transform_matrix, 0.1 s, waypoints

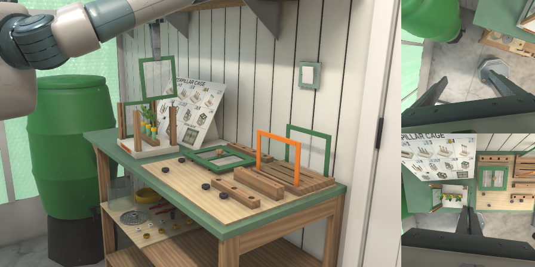R 568 -191 383, 5 -3 -100, -54 -84 0, 5. L 397 420 338, 0 0 -100, 0 -100 0, 128. Base. Camera -484 -1012 456, 83 50 -26, 52 -86 0
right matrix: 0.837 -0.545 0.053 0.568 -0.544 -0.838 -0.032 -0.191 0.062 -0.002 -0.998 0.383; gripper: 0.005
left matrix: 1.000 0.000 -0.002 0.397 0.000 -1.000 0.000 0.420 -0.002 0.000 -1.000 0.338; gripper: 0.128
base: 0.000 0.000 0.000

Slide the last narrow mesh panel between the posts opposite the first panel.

right matrix: 0.876 -0.480 0.043 0.567 -0.479 -0.877 -0.024 -0.164 0.049 0.000 -0.999 0.377; gripper: 0.000
left matrix: 1.000 0.000 -0.001 0.397 0.000 -1.000 0.000 0.419 -0.001 0.000 -1.000 0.339
base: 0.000 0.000 0.001
